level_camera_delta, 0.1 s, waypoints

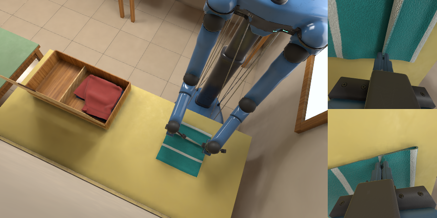R 179 1367 414, 9 98 20, 39 -22 89, 7. L 412 1366 297, 9 98 20, 40 -22 89, 3. Base. Camera 1403, 8 92 39, 100 -9 0

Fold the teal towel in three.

R499500498501500500508 L500500499500500500513 B500500500
